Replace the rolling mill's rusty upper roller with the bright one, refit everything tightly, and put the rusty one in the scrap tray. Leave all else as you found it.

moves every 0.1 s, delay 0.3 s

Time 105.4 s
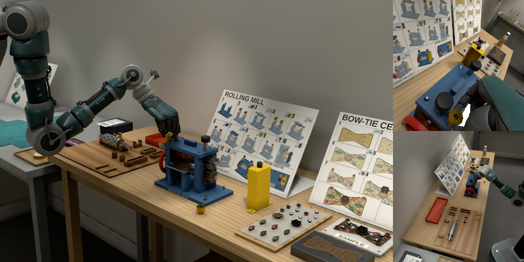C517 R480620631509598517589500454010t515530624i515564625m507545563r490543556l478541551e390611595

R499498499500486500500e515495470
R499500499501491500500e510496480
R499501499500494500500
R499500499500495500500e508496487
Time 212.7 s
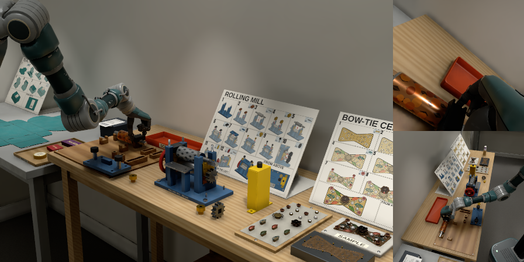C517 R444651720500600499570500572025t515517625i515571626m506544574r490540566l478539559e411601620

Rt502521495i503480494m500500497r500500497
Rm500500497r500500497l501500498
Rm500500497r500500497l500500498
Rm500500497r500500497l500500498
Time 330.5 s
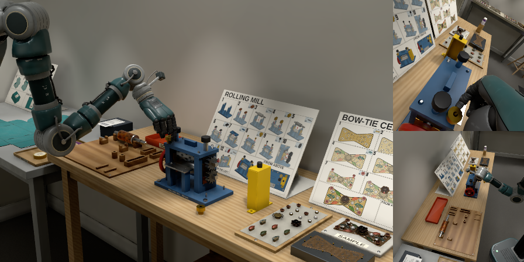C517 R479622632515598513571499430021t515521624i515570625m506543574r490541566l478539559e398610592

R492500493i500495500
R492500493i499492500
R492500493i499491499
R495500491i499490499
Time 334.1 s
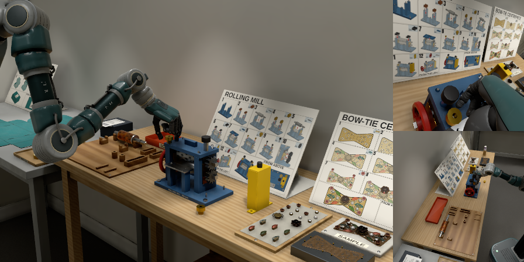C517 R480622631502598519600500492022t515521624i515573625m506543574r490541566l478539559e407604560

hold
Rt500505500i500496500
Rt500505500i500496500
Rt500504500i500496500
Rt500504500i500496500
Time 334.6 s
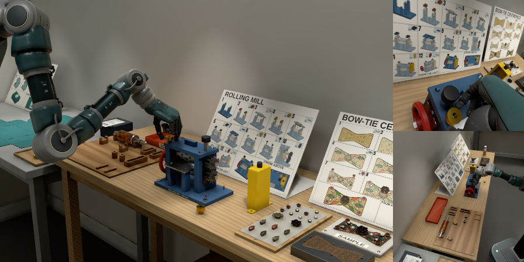C517 R480622630502598519600500492016t515526624i515570625m506543574r490541566l478539559e407604560

Rt500500499i500499500
Rt501511497i501489497m500500499r500500499l501500499
Rt502523492i503478492m500500497r500500497l501500497
Rt503530488i504471488
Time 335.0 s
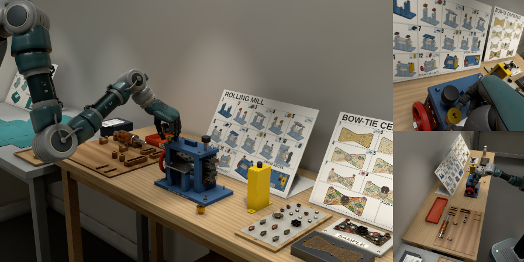C517 R480622630502598519600500492011t515529625i515567626m506543574r490541566l478539559e407604560

Rm500500497r500500497l501500497
Ri501472488m500500497r500500497
Rt506528489m500500497l500500498
Ri495472487m500500497r499500497l500500498
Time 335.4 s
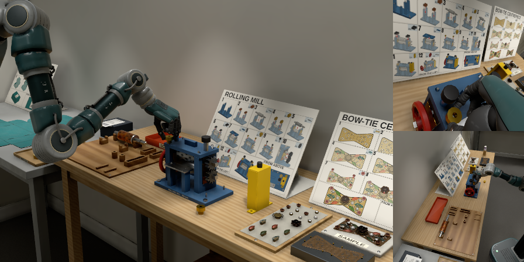C517 R479622630502598519600500492007t514532624i523564625m506543571r490540563l479539557e407604560

Rt510528489m500500497l500501498
Rt512528488m500500497r500501497l500501498
hold
R500499500t512528488m500501497r500501498l500501498
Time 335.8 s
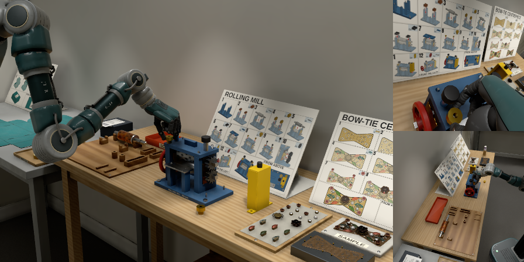C517 R479622631502598519600500492006t511532623i521564625m506543568r490540560l479539554e407604560

hold
hold
R499499500500508500500t513529488m500501499r500501499l500501499
R499499500500515499500
R499499500500519499500
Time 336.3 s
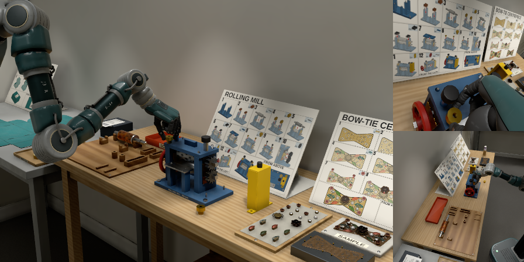C517 R480622630502598519600500492007t512532623i521564625m506544563r490541557l478541551e407604560

R499499500500518499500t516529487i499472487r499501500
R499499499500514500500
R499500499500499500500t519529487
Ri503475490
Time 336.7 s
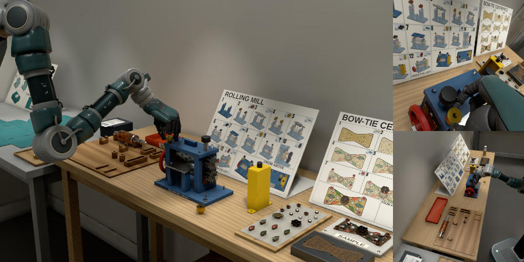C517 R479622631505598518597499476007t510532623i522564625m506545563r490542556l478542551e405606566

Ri504477491
R501499505t510529487i504479491
hold
hold
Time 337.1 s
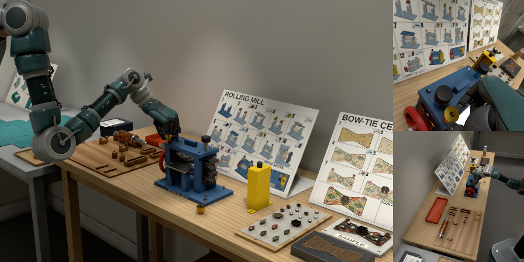C517 R479622629506598518596499470007t517532624i515562624m506545562r490543556l478542550e404607568

R500499505501506499500
R499499506501514499500e505502513
R499499507501518500500e511500513
R499499506501518500500e510501516
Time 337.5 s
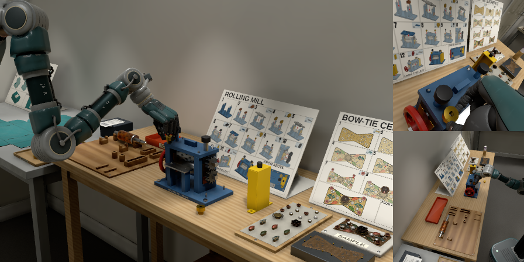C517 R479622629506598518596499470007t517532624i516562624m506545562r490543556l478542550e404607568

R499499505500513500500i504476491e504502515
hold
Ri502475490
Ri500472487
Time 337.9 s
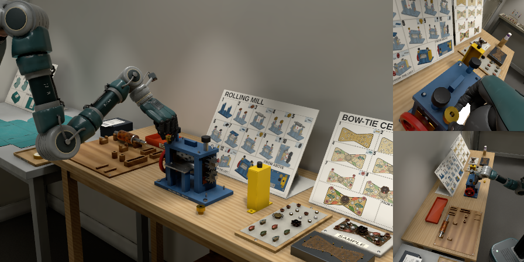C517 R479622629510598516587499450006t514533623i516563624m506545562r490543556l478542550e406608572

R499500502500500500500t513527488i501473488
R500500502i504480491
hold
hold
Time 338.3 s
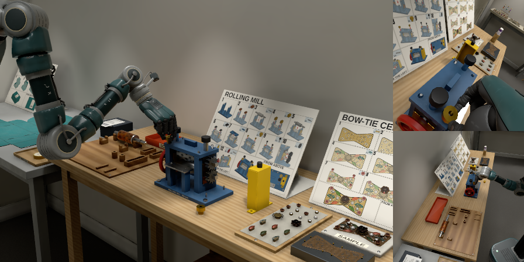C517 R478622629511598515584499445004t516534623i516561624m506545562r490543556l478542550e406608574

Rt507524489i502483493
Rt504512496i501492497
Rt500499500i501500500
Ri501501500
Rt502499500i501501500
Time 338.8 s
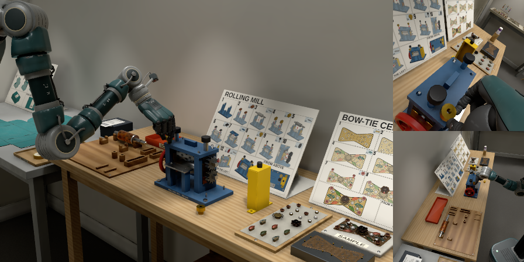C517 R477622628510598514584499445001t519536623i516558623m506545562r490543556l478542550e406608574

Rt502499500i500501500
Rt503499500i500501500
Rt502490500i499510501m500499505r500499504l500499501
Rt501488500i499513501m500498507l501498505
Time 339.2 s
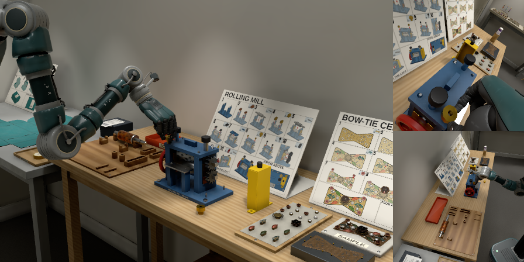C517 R478622629511598515583499445007t516532623i516562624m506545562r490543556l478542550e406608574

Rt499489501i499513501m500498508r501497504l500499504
Rt498496501i500504501m500500506r500499505l501499506
R500498502501495500500t498500500i500498500m500501504r500499505
R502498505501488499500t499502500r500501503l501499504
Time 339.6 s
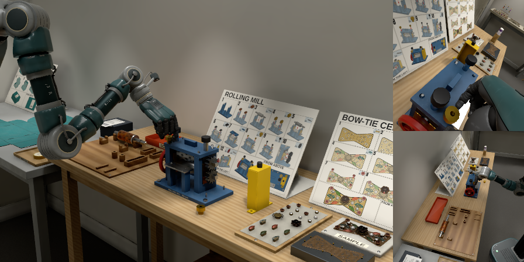C517 R479622630511598515584499445022t517521624i515573625m506543568r490542560l478540554e406608574

R503498506501484499500m500500502r500500502
R502498505501484500500i500499500m500500501
R501498503500484500500
R500499501500483500500
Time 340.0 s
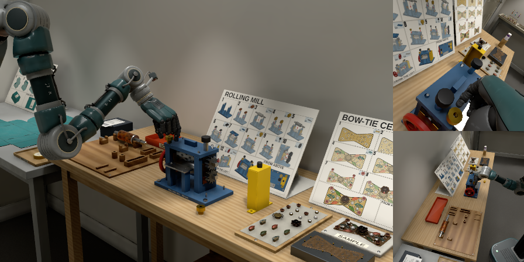C517 R479622631510598517589499455024t515520624i515574625m506544573r490541565l479539559e407608572

R499500500501483500500e506492477
R499499500501483500500
R500499499500488499500
R499499499500495499500
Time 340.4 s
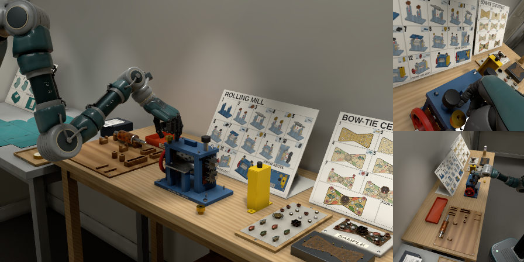C517 R480622633505598519598500478023t515520624i515574625m506544574r490540566l479539560e408605566

hold
hold
hold
hold
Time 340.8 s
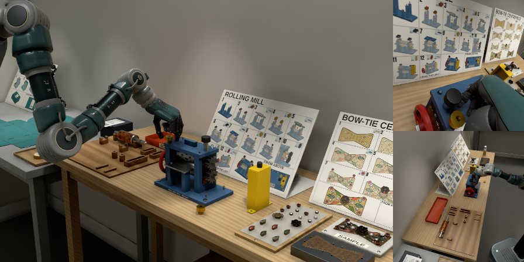C517 R480622632503598520600499492023t515520624i515574625m506544574r490540566l479539560e410603559

hold
R499500501
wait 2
R499500500
Rt500505500i500496500
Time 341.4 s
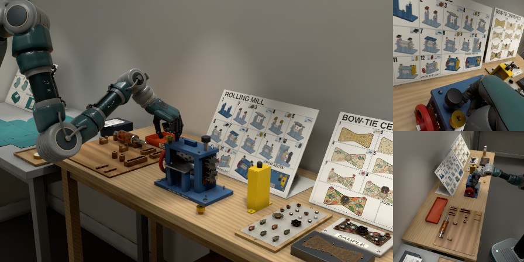C517 R480622633502598520600499492023t515520624i515574625m506544574r490540566l479539560e410603559

hold
Ri500496500
Rt500504500i500495500
Rt500504500
Rt500504500i500495500
Rt499504500i500494500
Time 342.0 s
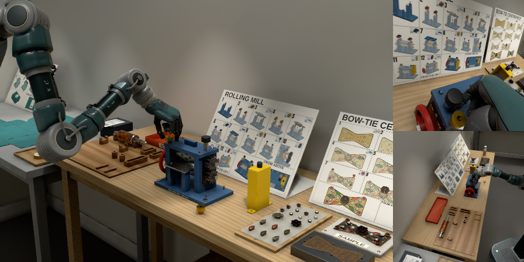C517 R480622633503598520600499492018t515525624i515571625m506544574r490540566l479539560e410603559

Rt499504500i500494500
Rt500499500i501493500
Ri501493500
R499500500500499500500t500503499i501496499
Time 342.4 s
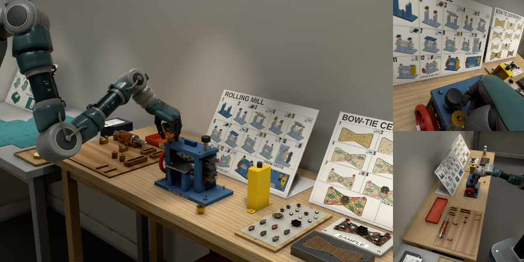C517 R480622632503598520600499491012t515528625i515567626m506544574r490540566l479539560e410603559

Rt501516496i503485495m500500498r500500499l500500499
Rt502527491i504475489m500500497r500500497l500500497
R499499501500500500500t503532487i506469485m500500497l501500497
Rm500500497r500500497
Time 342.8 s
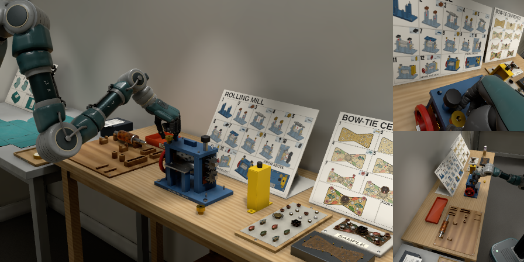C517 R480622632502598520600499492011t515528625i515563626m506544574r490540566l479539560e410603559

Rm500500497r500500497l501501497
R498499500i506471486m500500497
Rm500500497r500500497l500500498
Rt501529488m500500497r500501497l500500498
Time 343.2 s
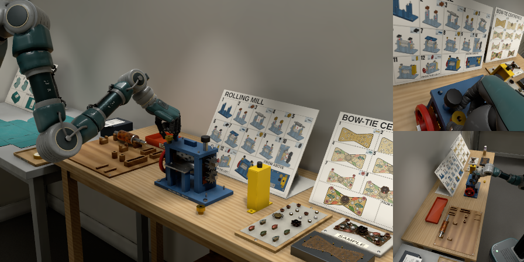C517 R480622633502598520600499492006t517531624i515561625m506544571r490540563l479539557e410603559

R498499500500504500500
R498499500500512500500m500500497r500501498l500501498
R498499500500517500500
R497499499500518500500
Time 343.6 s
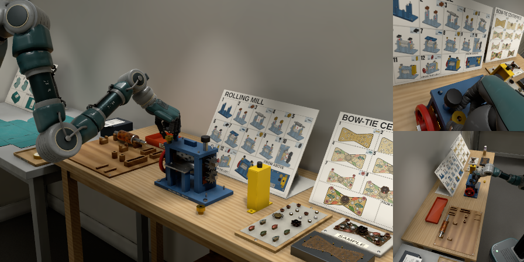C517 R480622633502598520600499492006t517532624i515561625m506544567r490540559l479539553e410603559

R497499498500518500500m500501498r499501499l500501499
R497499498500519500500e500505522
R497499497499520500500
R496499497499519500500
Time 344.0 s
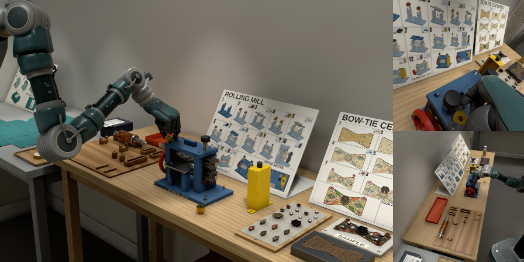C517 R480622633507598520596499471005t514532624i515561625m506544564r490541557l479540552e408606567

R496499496499516501500t509528488r500501499
R496499496500512501500
R494499494500509501500t499519491i505473487
R492499494499507500500
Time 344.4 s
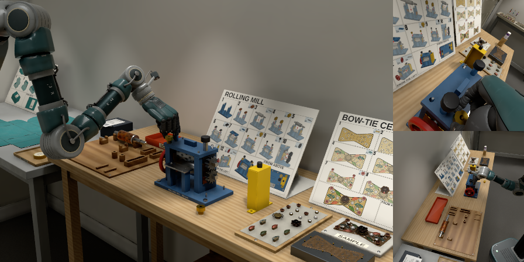C517 R481622634512598518585499447004t512534623i516561625m506545563r490542556l478541551e407608576

R497498498500500500500
hold
Rt500517492i505475487
hold
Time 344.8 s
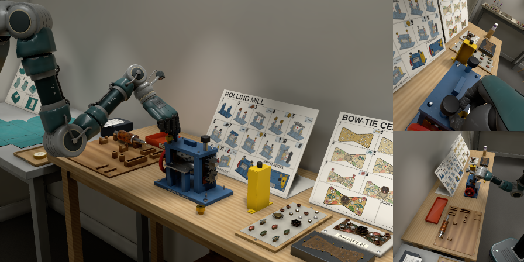C517 R481622634515598516577499436000t520545620i517557624m506545562r490543556l478541551e406609581

hold
R498499499500500500500
hold
hold
hold
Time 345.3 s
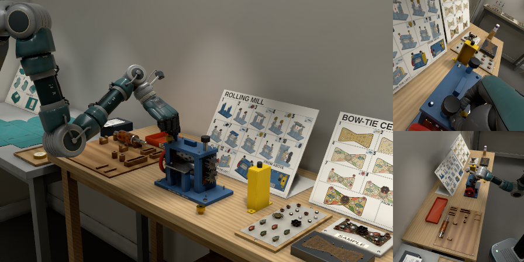C517 R482622634514597517579499439000t519545620i516556624m506545562r490543556l478541551e407609581

hold
R499499499500500500500
hold
hold
Rt501516492i505476488
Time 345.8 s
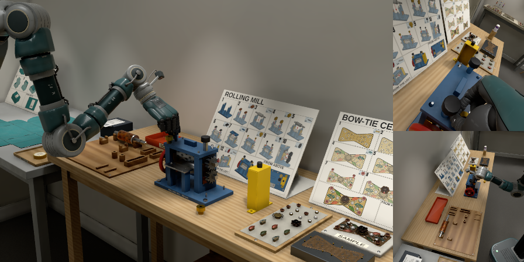C517 R482622635515597517579499439000t518545620i516555624m506545562r490543556l478541551e407609581

R499499499500500500500
hold
Rt501516491
hold
Rt501514492i505478489
Rt499504497i502489495m500499503r500499502l500499501
Rt498485502i500509501m500499504r500499504l500499503
R498499500t497473504i498522503m500499510r500498508l500499505
Rt497472504i498524503m500499506l501499504
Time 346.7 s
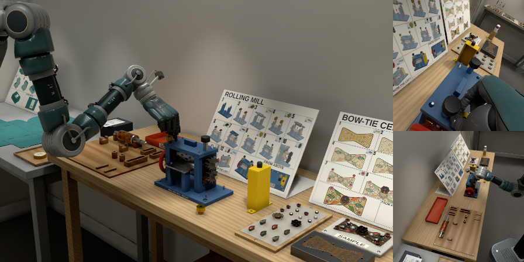C517 R482622635515597518579499439000t518545620i516554624m506545562r490543556l478541551e407609581

Ri499515501m500500503r500500504
Rt500495501i500503500m500500502r500500502l500500502
Rt500501501m500500503r500500502l500500502
R499498499i500498500
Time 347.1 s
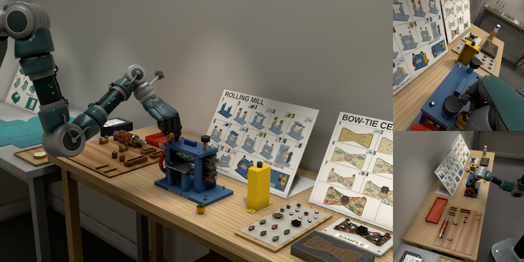C517 R482622635515597518579499439022t515522623i515574626m507543571r490540563l478540556e407609581

R496492496500501501500t500502500l501500502
R494484493i500499499
R493478492t500501500i500499499
R493477493
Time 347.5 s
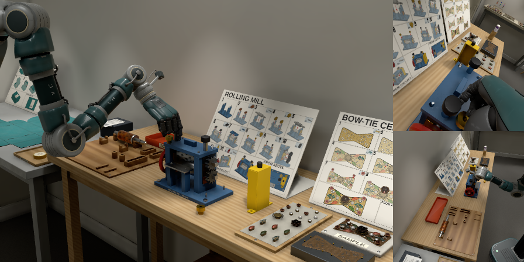C517 R482622635515597517579499439028t515517624i515577626m507543574r490540566l478540558e407609581

R495479494t500501500i500499500e502500507
R496483495e497501512
Re497501509
R498497499
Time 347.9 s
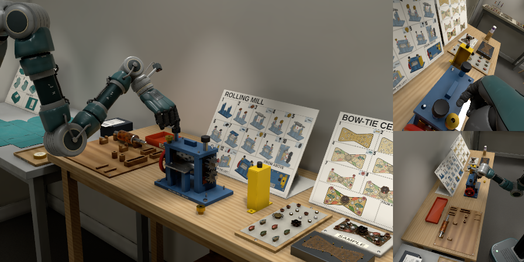C517 R479614632514597517579500438026t515518624i515575625m507543574r490540566l479540559e408608582

hold
hold
hold
hold
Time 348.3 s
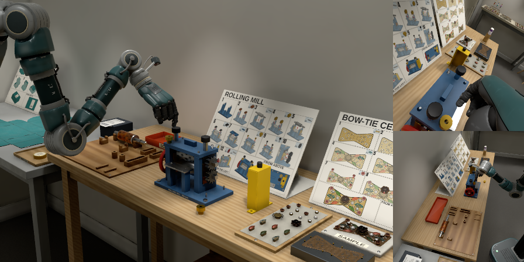C517 R478609631514598517579500438025t515519624i515575625m507543574r490540566l479540559e407609585

hold
R498499499
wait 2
R499501500i500499500
R499507500499502500500t500502500i500497500
R500514500499504500500t501511498i501489498m500500498r500500498l500500499
R501519501499505501500t500503500i500496500m499500500r500499500l500499500
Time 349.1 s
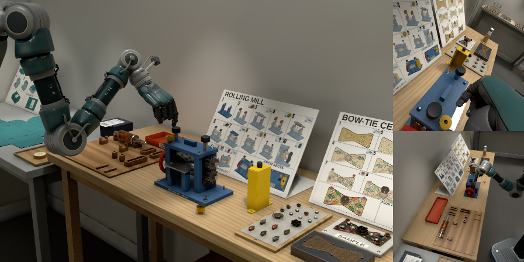C517 R478609631514598517579500438025t515519624i515575625m507543574r490540566l479540559e407609585

R501520501499505501500t500498500i500503500m500500501r500500501
R500520501499506501500t499495501r500500501
R500517501
R500510500500495500500
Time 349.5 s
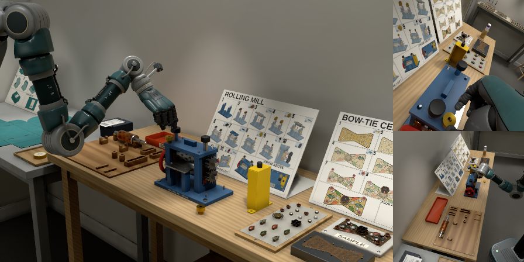C517 R479616631514598515575500434016t516524624i516568625m506543573r490540565l479539559e405609585

R500503498500486500500
R500499497500482500500
R500498498500481500500e506496473
R500499499500481500500e511494468
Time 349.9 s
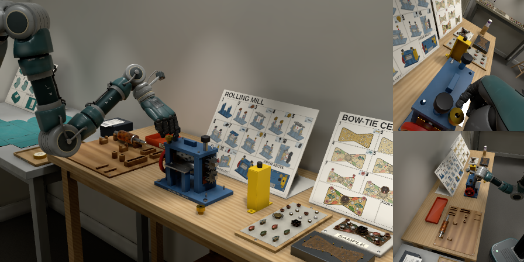C517 R479622632513598514576500435023t515520624i515573625m507543574r490540566l479539559e403610585

R500499499500481500500
R499499499500481500500
R499499500501481500500
R500499500501481500500e506491476
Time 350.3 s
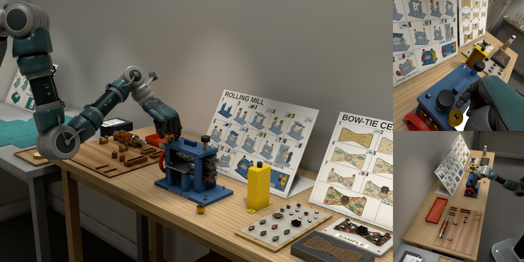C517 R480622631508598517591500459023t515520624i515573625m507543574r490540566l479539559e405608574

R500499500500483500500
R499499500500489500500
hold
R499499500
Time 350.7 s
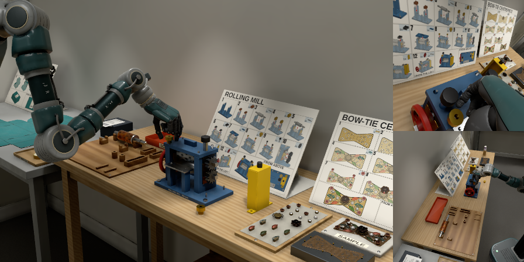C517 R480622631502598519599500486023t515520624i515573625m507543574r490540566l479539559e407606564

hold
hold
hold
R499500500
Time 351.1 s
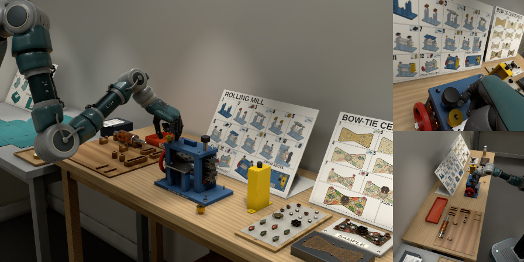C517 R480622631501598519600500492023t515520624i515573625m507543574r490540566l479539559e408604561

R499501500
hold
R499500500
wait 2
Rt500506500i499496500
hold
Rt500505500i500496500
Rt500504500i500496500
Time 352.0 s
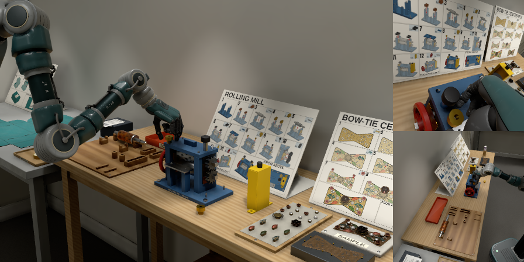C517 R480622631501598519600501492023t515520624i515573625m507543574r490540566l479539559e408604561

Rt500504500i500496500
Rt500499500i500496500
Ri500496500
Rt501506499i501495499
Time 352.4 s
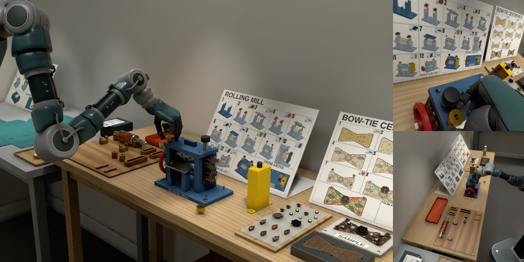C517 R480622631501598519600501492015t515526624i515569625m507543574r490540566l479539559e408604561

Rt501517496i502487496m500500497r500500497l500501498
Rl501501497
Rm500500497r500500497
Ri502487496m500500497r500500497l501501498
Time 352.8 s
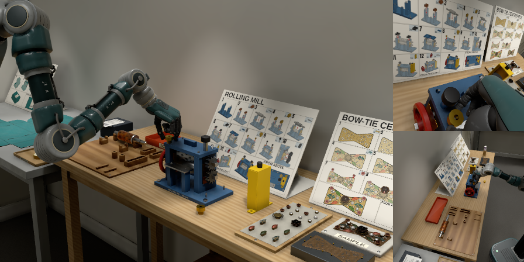C517 R480622631501598519600500492013t515526624i515565625m507543574r490540566l479539559e408604561

Rt502514496m500500497r500500497l500500498
Rm500500497r500500497l500500498
hold
Rm500500497r500501497l500501498
